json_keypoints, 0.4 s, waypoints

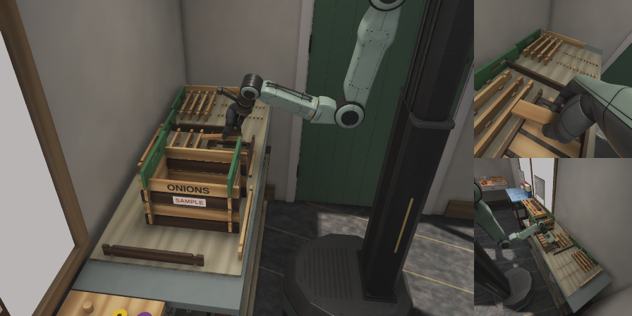R 563 -60 99, 35 25 -90, 5 -97 -25, 17, tips 19 30 149, 20 79 150, 8 52 80, -13 46 71. Base. Camera 346 1273 948, 10 -81 -58, -99 -12 -1
{"arm": {"points": [521.0, -90.7, 207.0, 561.7, -42.4, 103.3, 563.7, -78.0, 94.1], "thumb": [19.5, 29.7, 148.9], "index": [20.3, 79.0, 150.0], "middle": [8.4, 52.3, 79.6], "ring": [-13.2, 45.7, 71.2]}, "base": [0.0, 0.0, 0.000]}

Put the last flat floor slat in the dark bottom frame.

{"arm": {"points": [487.6, -107.2, 201.6, 530.4, -68.7, 95.7, 529.4, -90.5, 89.8], "thumb": [21.0, 46.9, 145.0], "index": [22.4, 63.8, 145.9], "middle": [8.3, 52.2, 80.6], "ring": [-13.2, 45.4, 71.7]}}
